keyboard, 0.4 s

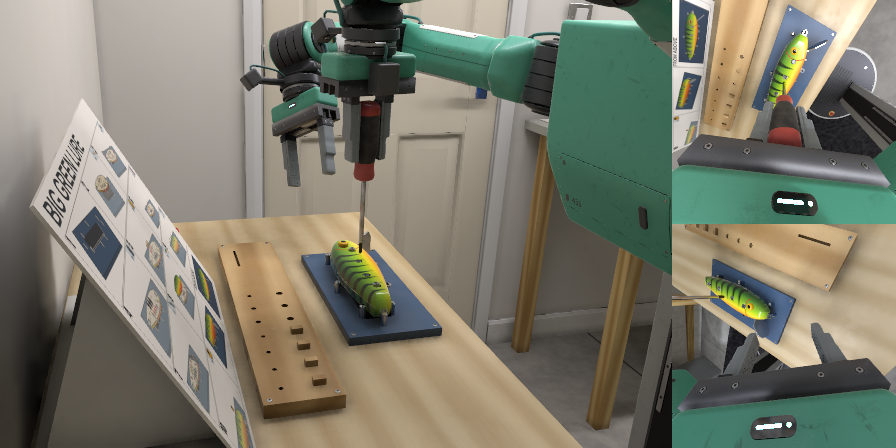R -31 276 992, 13 86 -49, -68 44 59, 70. L 44 196 820, 0 100 0, 87 0 49, 29. Base. Camera 387, 1 34 94, 100 -3 0

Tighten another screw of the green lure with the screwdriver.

L> a4 f1 w24 q51 x10
